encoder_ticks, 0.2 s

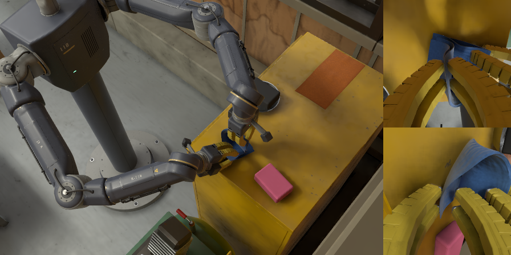R joints 73 25 -64 79 -106 69 42, 739 2 29, 22 73 -64, 19 61 77, 17. L joints 98 8 -91 51 -123 117 0, 750 54 70, 0 0 -100, -8 -100 0, 2. Camera 1048 -496 1237, -34 37 -87, 81 59 -7
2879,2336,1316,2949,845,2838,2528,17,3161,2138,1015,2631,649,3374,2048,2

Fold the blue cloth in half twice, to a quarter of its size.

2893,2365,1321,2974,855,2859,2528,15,3162,2136,1013,2630,648,3376,2047,1
